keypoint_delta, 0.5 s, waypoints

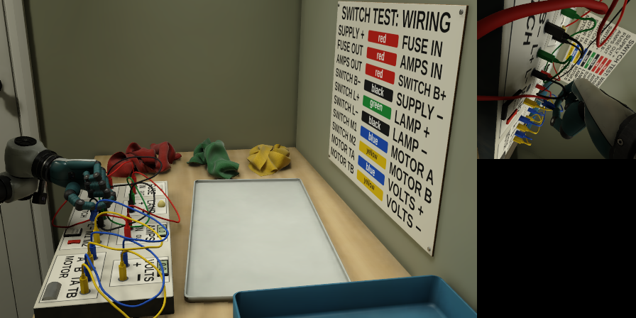R -275 398 898, 46 31 -83, 87 0 49, 0, tips 16 37 106, 20 51 108, 6 45 63, -10 43 56, -22 42 51. Base. Camera 503, 0 31 95, 100 0 0

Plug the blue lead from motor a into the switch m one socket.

R506522500t502512493i502489492m500500500r500500500l500500500 B500500500
